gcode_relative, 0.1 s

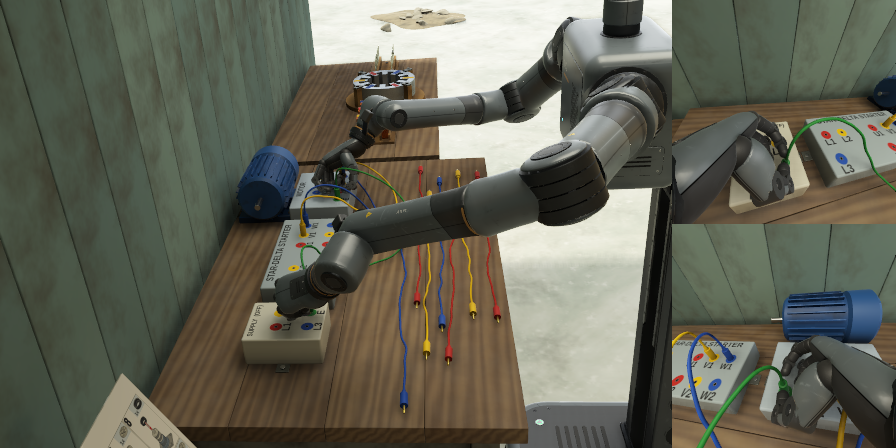R 616 -183 70, -3 66 -75, 98 -12 -14, 10, tips 17 28 108, 26 65 109, 6 44 75, -13 40 66. L 612 273 83, -7 -64 -77, -99 -5 13, 0, tips 17 -34 108, 25 -56 110, 6 -43 74, -13 -40 67. Base. Camera 359 1354 814, 15 -87 -47, -99 -12 -10

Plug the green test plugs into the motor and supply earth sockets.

T1 G91 G1 X0.0 Y0.0 Z0.0 A0.0 B0.0 C0.0 S10.8
T2 G91 G1 X-0.2 Y-0.1 Z-6.7
T2 M100 (thumb) 2.4 -9.9 -7.3
T2 M100 (index) -0.5 7.9 -8.1
T2 M100 (middle) 0.0 0.0 -1.0
T2 M100 (ring) 0.0 0.0 -1.0
